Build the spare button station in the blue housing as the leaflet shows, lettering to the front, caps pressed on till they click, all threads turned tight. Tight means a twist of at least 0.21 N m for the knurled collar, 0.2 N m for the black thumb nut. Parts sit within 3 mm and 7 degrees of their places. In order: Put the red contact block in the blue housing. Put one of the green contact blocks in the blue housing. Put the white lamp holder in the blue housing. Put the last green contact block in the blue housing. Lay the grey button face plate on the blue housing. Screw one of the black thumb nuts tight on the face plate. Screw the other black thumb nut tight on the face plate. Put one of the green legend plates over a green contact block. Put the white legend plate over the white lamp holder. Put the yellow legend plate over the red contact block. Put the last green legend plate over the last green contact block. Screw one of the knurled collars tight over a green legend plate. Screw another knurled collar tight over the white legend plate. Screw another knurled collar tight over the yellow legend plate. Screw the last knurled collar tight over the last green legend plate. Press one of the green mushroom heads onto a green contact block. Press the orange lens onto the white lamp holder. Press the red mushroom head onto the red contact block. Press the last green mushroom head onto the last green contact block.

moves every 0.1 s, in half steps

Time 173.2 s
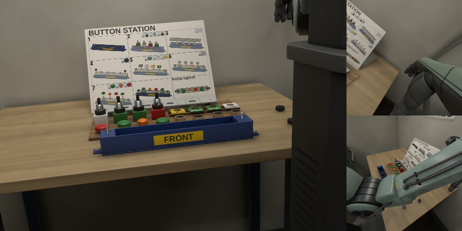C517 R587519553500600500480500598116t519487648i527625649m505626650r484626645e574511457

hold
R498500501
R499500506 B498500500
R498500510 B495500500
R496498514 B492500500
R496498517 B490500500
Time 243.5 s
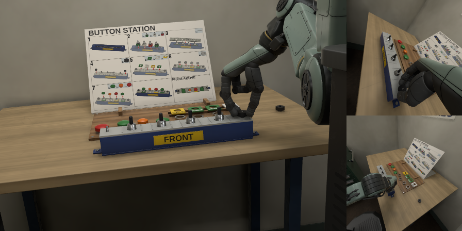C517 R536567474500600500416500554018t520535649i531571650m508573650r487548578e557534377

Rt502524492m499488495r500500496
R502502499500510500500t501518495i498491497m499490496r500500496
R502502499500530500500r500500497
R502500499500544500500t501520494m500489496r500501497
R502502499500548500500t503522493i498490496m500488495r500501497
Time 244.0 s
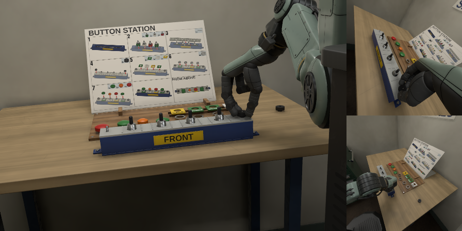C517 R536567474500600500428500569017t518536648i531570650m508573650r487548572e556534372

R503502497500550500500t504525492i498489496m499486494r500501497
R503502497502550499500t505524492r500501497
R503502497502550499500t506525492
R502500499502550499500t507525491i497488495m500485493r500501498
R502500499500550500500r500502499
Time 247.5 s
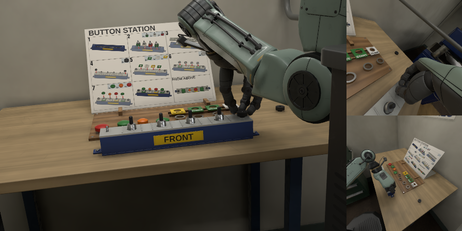C517 R536567475500600502589499546010t532544646i531568649m509576651r487552568e553534382

Rt498495500i500501499m500503499
Rt494489501i500509500m500506499r500499503
Rt489485502i499514501r500499506
Rt487486502i499513501m499503500r500499506
Rt493494501i500505501r500499506
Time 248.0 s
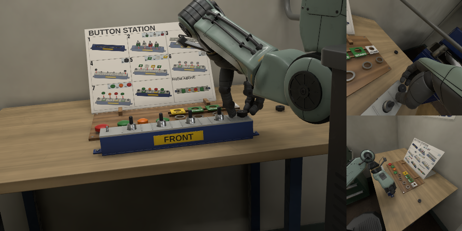C517 R536567474500600501589500546035t521528648i531582649m509582650r487551573e553534382

R500502497t498501500r500498505
Rt501504500r500498505
hold
hold
R503482500500498500500
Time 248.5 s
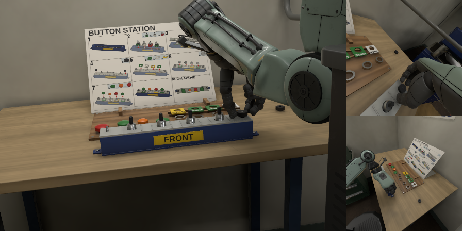C517 R536567474500600500589500546034t519530648i531582650m508582650r487548580e553534382

R509466508500494500500t500499500m500501500
R531474534500486500500
R555492561500478500500
R566504575500474500500
R572514578500472500500
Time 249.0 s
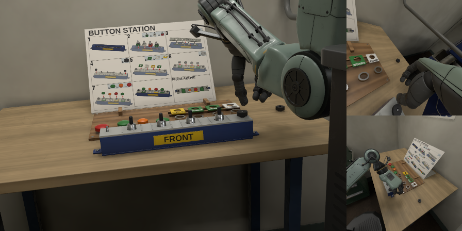C517 R546563486500600499581501559035t519529648i531582650m508583650r487548580e553534386

R572520578502472499500
R569520578504474499500
R569522578503474500500
R571522577503474500500
R564520569504476499500
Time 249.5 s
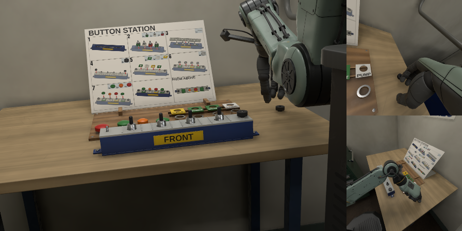C517 R564568509499600499563501578035t519529648i531582650m508583650r487548580e555532397

R551518556503480497500
R532514536502488499500
R517508517503494500500
hold
R502502499
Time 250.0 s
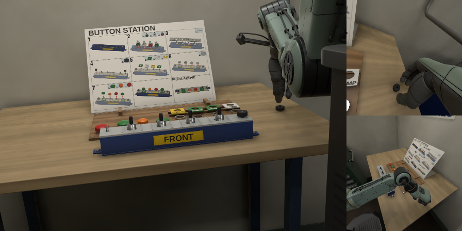C517 R572571518500600500554500584035t519529648i531582650m508583650r487548580e558531403

hold
hold
R499516508
R497532518t500501500i500498500m500499500
R499538514t500504500i500495500m500495500
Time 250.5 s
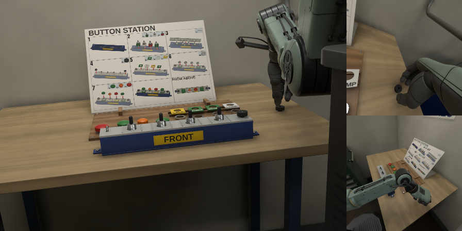C517 R572575520500600500554500584034t519529648i531582650m508583650r487548580e558530405

R499536506
R499522498t500504500i500495500m500495500
R499508496t500504500i500495500m500495500
Ri500495500m500495500
Rt500504500i500495500m500495500
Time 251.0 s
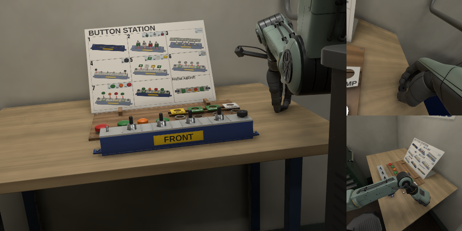C517 R572580521500600500554500584021t520535649i531574650m508575650r487548580e557530405

Rt500502500i499499500m500499500
Rt501508498i499497499m500498499r500500498
R499500496t501514496i499495498m500495497r500500496
R488492492500494500500t501515496i499493498m500494497
R472484484500488500500t501515496i499492497m500492497r500500496
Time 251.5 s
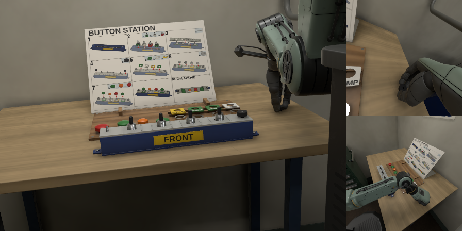C517 R571579521500600500553500585018t520537648i531573650m508574650r487548576e557530404

R446480472500480500500r500500497
R424478461500472500500r500500497
R412480456500468500500r500501497
R409482455500466500500
R409484455500466500500r500501497
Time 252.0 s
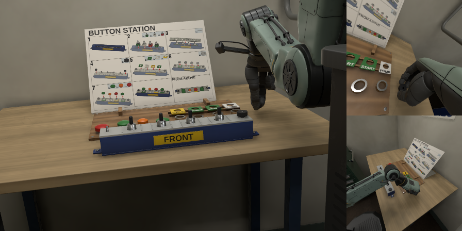C517 R551573510501600500529499596017t520537648i531572650m508573650r487549571e555533393

R409484455500466503500
R409482455500466503500i498493498r500501497
R408482454498466501500
R408482454498466501500
R408484454498466501500r499501499
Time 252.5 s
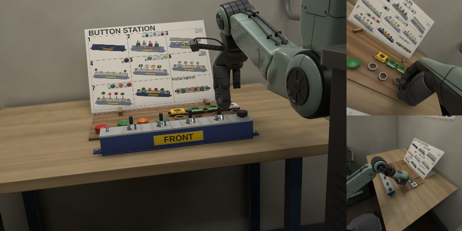C517 R526568498501600501498499600018t520537648i531573650m508573650r487550568e554534385

R409484455498466501500
R408482457500466503500
R408482454500466503500
R408482454498466501500
R408482454498466501500
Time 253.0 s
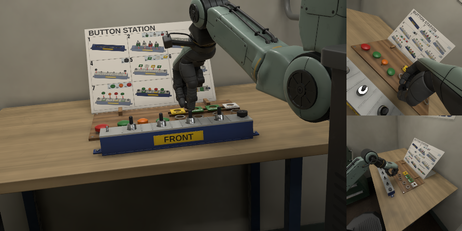C517 R501563485501600501466500594018t520537648i531573650m508573650r486551567e553534383

R406482455498466501500
R406482455500466503500
R408482457500466503500
R409482455498466501500
R406484455498466501500
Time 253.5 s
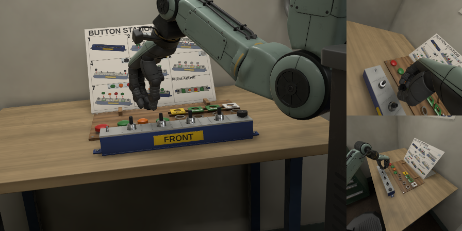C517 R476558473501600501438500578018t520537648i531573650m508573650r486551567e548533387

R406488455498466501500
R410494457498466501500
R428504463498470501500t500514496
R446514472500476503500
R469518484500484503500
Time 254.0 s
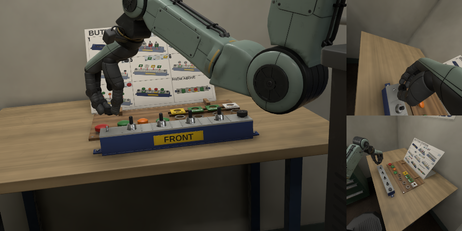C517 R455558462501600500418500557018t520537648i531573650m508573650r486551567e541532392

R489516493500492503500
hold
hold
R502500499500500500500
hold
R500502497
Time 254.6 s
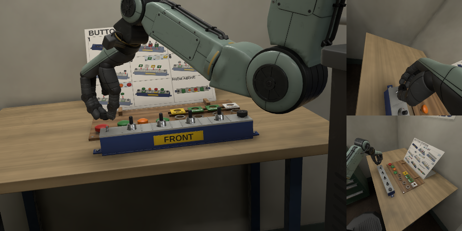C517 R453560462500600500416500554018t520537648i531573650m508573650r486551567e541532392

R500506497
R500510497
R500510497
R500510497
R500510497
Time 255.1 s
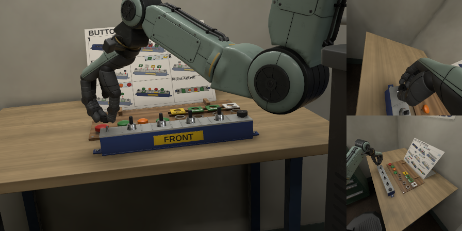C517 R453562462500600500416500554018t520537648i531573650m508573650r486551567e541532391

R500508497
hold
R502502499
Rt499514496i499493498
hold
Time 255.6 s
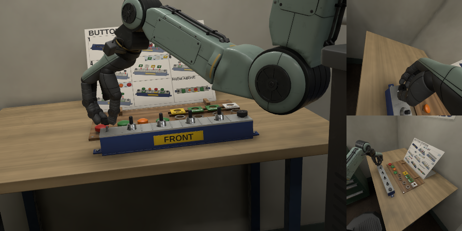C517 R453563462500600500416500554018t519537648i531573650m508574650r486551567e542532391

hold
R500502497
R500506497
R500508497
R500510497
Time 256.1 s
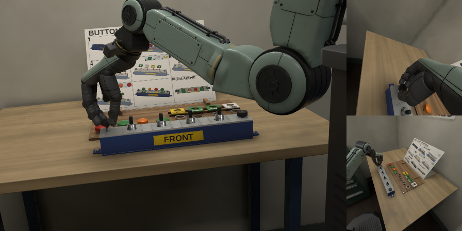C517 R453564462500600500416500554017t519537648i531572650m508574650r486551567e542532391

R500510497
R500510497
R500510497
R500510497
R500510497
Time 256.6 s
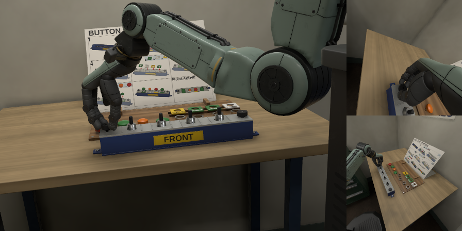C517 R453567462500600500416500554017t519537648i531572650m508574650r486551567e542532390

R500508497
R500506497
hold
hold
R500506497500526500500
R500506497500552500500
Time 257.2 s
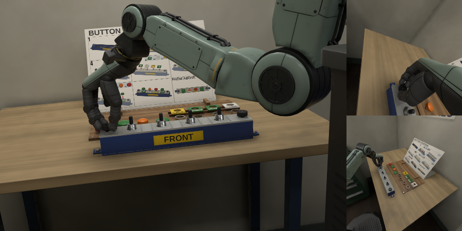C517 R453567462500600500420500561017t519537648i531572650m508573650r486551567e543532389

R500506497500562500500t501514496i499494498
R500506497500546500500t501507499i500497500m500497499
R500506497499520498500t501500500i499500500m500499500
Rt500499500i500501500m500501500
hold
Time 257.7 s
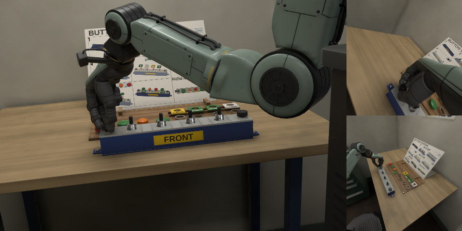C517 R453567462499600500444500583020t519535649i531573650m508574650r486551567e542532388

R503504497502500499500t501500500i500501500m500501500
Rt500499500i500502500m500501500
R500502497t500495500i500506500m500506500r500499501
Rt500494500i499509500m500508500r500498506
Rt501496500m500506500r500499507
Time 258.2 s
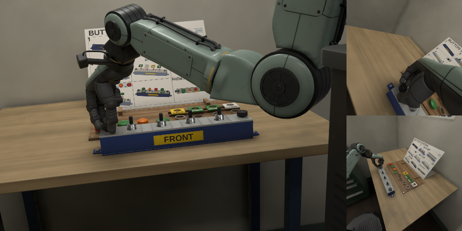C517 R453568462500600500444500583031t519531649i531580650m508581650r486550569e542532388

Rt501499500i500503500m500502500r501500508
Rr501499506
Ri500499500r500499505
R499500508r500499503
R496500527
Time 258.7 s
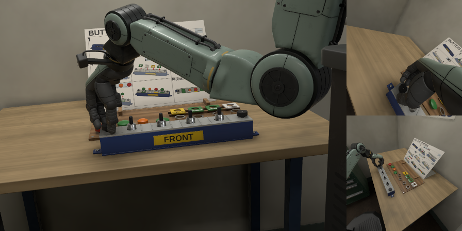C517 R453567463500600500444500583034t520529649i531582650m508583650r486549579e541532388

R492500525
R487498503
R481500492t499508499
R476500493t501510499
R476500502t503512499
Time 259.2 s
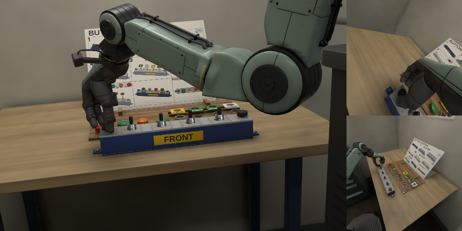C517 R450567464500600500444500583042t517522649i531582650m508583650r487548580e538531390

R476500512t503514498
R481500521t502516498
R489500527t499518497
R502500527t495515497
R515500524500500500500
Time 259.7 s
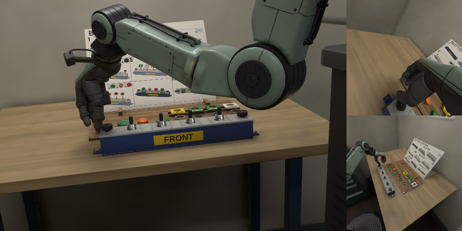C517 R446567469500600500444500583026t522538647i531582650m508583650r487548580e534530394

R523502512t498497501
R526500500t499491502
R522502489t500491502
R520502481t500490502
R515504475t500488502
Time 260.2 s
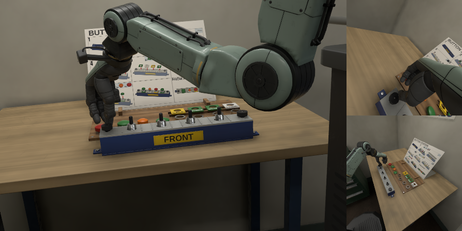C517 R452567471500600500444500583024t518540647i531582650m508583650r487548580e537531393

R507504468t502486502
R496504467t504484502
R485504469t507485503
R477502478t510492502
R473502489t508499501
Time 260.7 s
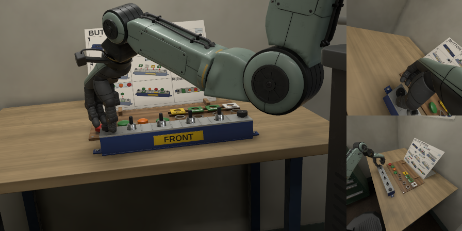C517 R451567465500600500444500583044t519520650i531582650m508583650r487548580e539532390

R474502500t505504500
R482500510t502506499
R487498516t500507499
R494500521t498508499
R502500524t496509499
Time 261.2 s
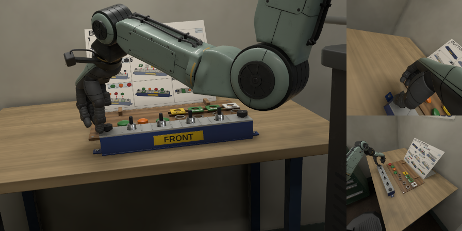C517 R446567467500600500444500583041t527523650i531582650m508583650r487548580e534530393

R512500524t493510499
R524502517t491508499
R533502506t489504499
R532502492t489499499
R526504481t491495500
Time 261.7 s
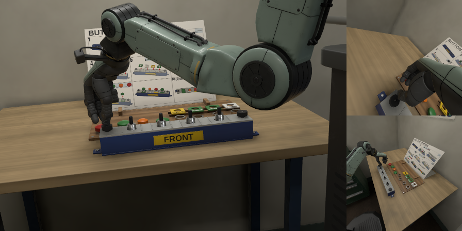C517 R450567471500600500444500583024t520540647i531582650m508583650r487548580e536531393

R515504475t494491501
R507504471t498489502
R497504471t502489502
R488504473t506489503
R479504478
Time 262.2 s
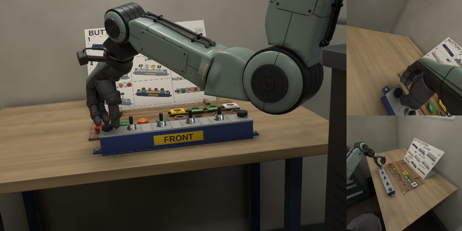C517 R452567466500600500444500583036t508528648i531582650m508583650r487548580e539532390

R473504486t512497502
R473502499t513503501
R478502511t511507500
R484500518t507510499
R492500522t502512498
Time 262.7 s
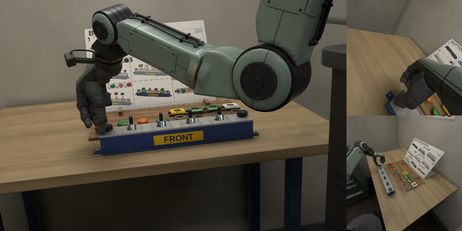C517 R446567466500600500444501583042t525521650i531582650m508583650r487548580e535530393

R502500524t498512498
R513500523t496510498
R524502514t494506499
R528502503t492501500
R535502489t493498501
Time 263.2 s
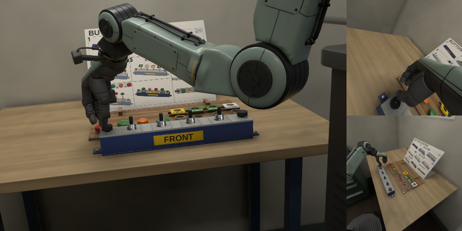C517 R449567472500600500444500583025t523538647i531582650m508583650r487548580e535530394

R542502481t494494501
R534504482t495490502
Rt498489502
Rt501495501
Rt503498500
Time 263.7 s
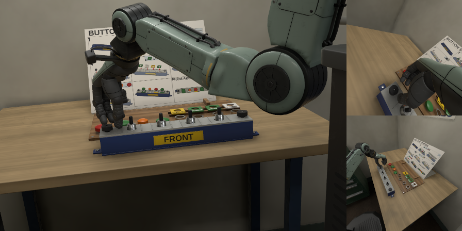C517 R456567469500600500444500583034t517530649i531582650m508583650r487548580e540532391

hold
hold
R501500494
R498500494
R492500494
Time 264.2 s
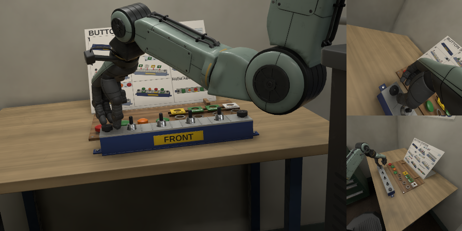C517 R455567469500600500444500583034t519530648i531582650m508583650r487548580e540532391

R489502493
R490502490t501501500
R490500488
R490500488t505502501
R490502485
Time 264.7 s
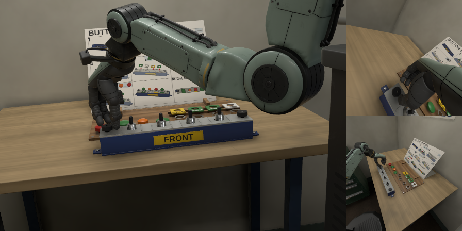C517 R453567468500600500444500583036t515528648i531582650m508583650r487548580e539532391

R489502486t508504501
R487502487t509505500
R487502490t510507500
R485502491t510509499
R484502493t509511498
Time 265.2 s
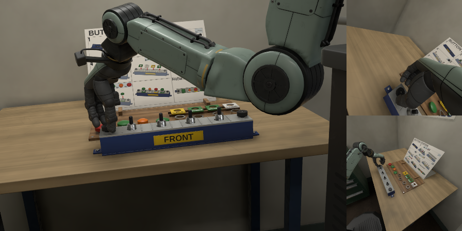C517 R451567465501600500443501582040t520524650i531582650m508583650r487548580e539532390

R483502496t506512498
R484500500t503512498
R487500503t499510498
R490500503t497509498
R491500505t496507498
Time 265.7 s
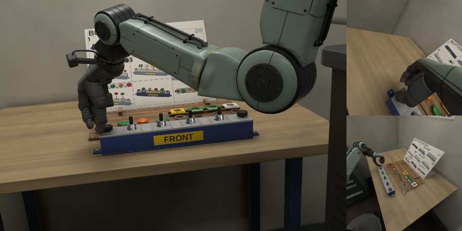C517 R448567464500600500444501583031t526533648i531582650m508583650r487548580e537531391

R491500508t495505499
R492500509t494503499
R495500509t494501500
R496500508t494500500
R498500510t494498500
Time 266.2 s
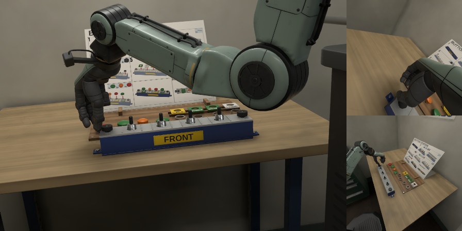C517 R445567467500600500444500583029t522535648i531582650m508583650r487548580e534530393

R500500510t494498500
R503502510t494497500
R505502512t494497500
R506502511t494496500
R509500508t495495501
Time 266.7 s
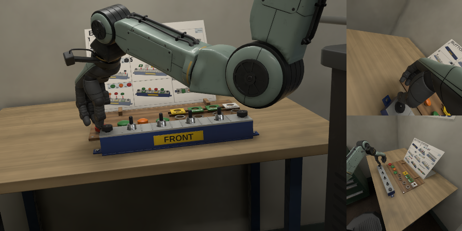C517 R445567470500600500444500583030t518534648i531582650m508583650r487548580e533530394

R511500507t496495501
R511502507t497494501
R512502505
R514502501t498494501
R514502499t499494501
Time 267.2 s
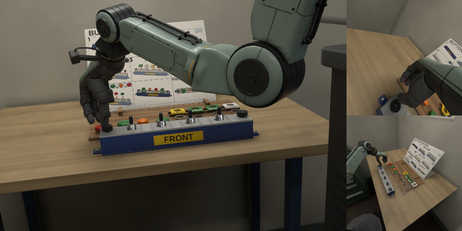C517 R447567472500600500444500583032t517532648i531582650m508583650r487548580e534530395

R515504496
R515504493t500493500
R515504490
R514502489t501492501
R511502488t501491501
